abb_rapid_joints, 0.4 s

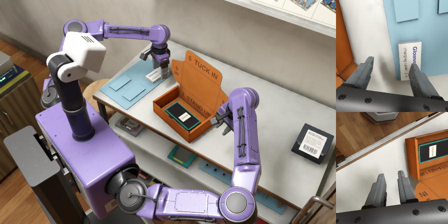R joints 115 55 81 102 -30 -106 79, 490 -195 172, 0 26 -97, -3 96 26, 26. L joints 118 46 61 88 -40 -99 55, 555 263 86, -1 0 -100, 20 98 0, 72. Torso joints 664. Base. Camera -122 -623 1131, 40 49 -77, 77 -63 0
T_ROB_R: MoveAbsJ [115.0,55.4,81.1,101.8,-29.6,-106.3,79.2], vmax, fine, tool0;
T_ROB_R: g_MoveTo 25.8;
T_ROB_L: MoveAbsJ [117.8,46.1,60.6,88.4,-39.7,-99.5,55.1], vmax, fine, tool0;
T_ROB_L: g_MoveTo 71.7;
Set_torso [664.3];
Set_base [0.0,0.0,0.0];

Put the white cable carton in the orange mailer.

T_ROB_R: MoveAbsJ [114.9,55.6,81.1,101.8,-29.6,-106.3,79.0], vmax, fine, tool0;
T_ROB_L: MoveAbsJ [115.1,47.5,57.5,83.2,-42.9,-94.7,62.4], vmax, fine, tool0;
